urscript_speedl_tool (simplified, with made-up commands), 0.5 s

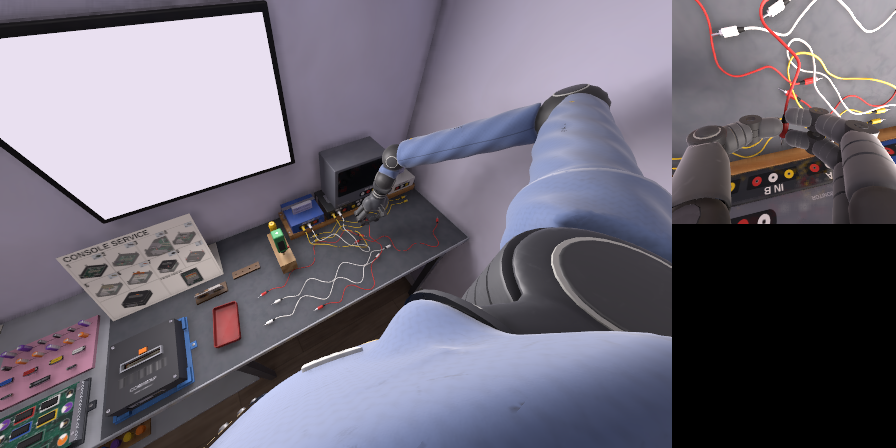R 147 828 666, -15 99 2, -95 -14 -27, 2, tips 0 -13 159, 15 10 160, -15 13 161. Base. Head -29 52. Camera 926, 0 79 62, 100 0 0

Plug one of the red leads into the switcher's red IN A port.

speedl(in_tool([-0.125, 0.101, 0.075, -0.08, 0.05, -0.46]), a=5)
rq_move(255)
set_thumb([0.000, 0.005, -0.001])
set_index([0.000, -0.006, -0.001])
set_middle([0.000, -0.006, -0.003])
set_base([0.000, 0.000, 0.000])
set_head([0.00, 0.00])
